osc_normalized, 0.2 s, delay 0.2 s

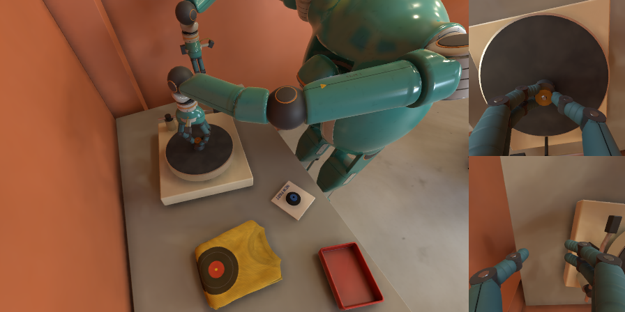R 421 -401 923, -1 -1 -100, 0 100 -1, 56, tips 0 -37 146, 12 36 147, -12 36 147. L 525 -92 872, 0 0 -100, 93 -37 0, 15, tips 0 14 145, 12 -17 146, -12 -18 146. Base. Camera 573 471 1447, -19 -60 -78, -93 37 -5

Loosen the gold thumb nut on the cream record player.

[0.000, 0.000, 0.000, 0.000, 0.000, 0.000, 0.11, 0.000, 0.000, 0.000, 0.000, 0.000, 0.000, 0.000, 0.000, 0.000, -0.005, 0.009, 0.001, 0.003, 0.005, 0.684, 0.99, 0.000, 0.019, 0.023, 0.000, -0.025, 0.012, 0.000, -0.015, 0.012, 0.000, 0.000, 0.000]
